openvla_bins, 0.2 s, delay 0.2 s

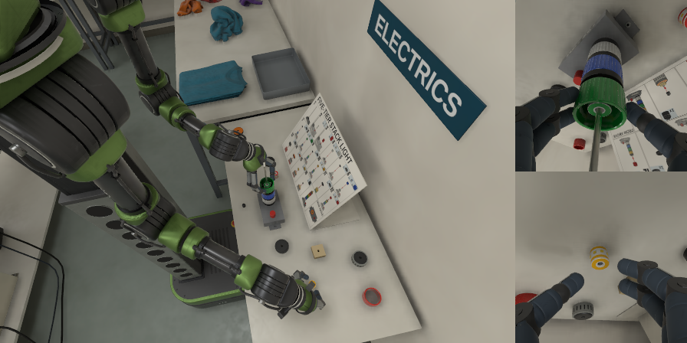R 160 354 814, 36 18 91, -68 -61 39, 34, tips 0 -26 145, 12 25 147, -12 25 147. L 32 41 929, 37 73 58, 64 -65 41, 43, tips 0 31 145, 12 -30 147, -12 -30 146. Base. Camera 947, -9 -56 -83

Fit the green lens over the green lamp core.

128 128 128 128 128 128 69 128 128 128 128 128 128 128 128 128 128 128 128 128 128 128 62 128 131 129 128 125 128 128 125 129 128 128 128
